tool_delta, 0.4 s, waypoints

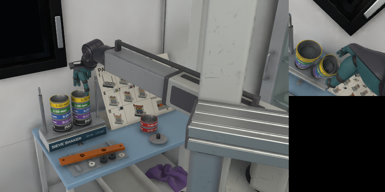R -257 583 1228, 0 100 0, -55 0 84, 89, tips 15 -5 122, 24 100 120, 6 98 123, -8 29 67, -17 30 58. Base. Camera 814, 1 45 89, 100 -2 0

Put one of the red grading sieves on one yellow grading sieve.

R471429494500500500504t500495500i500504499m500507500r499502510l500501508 B500500500
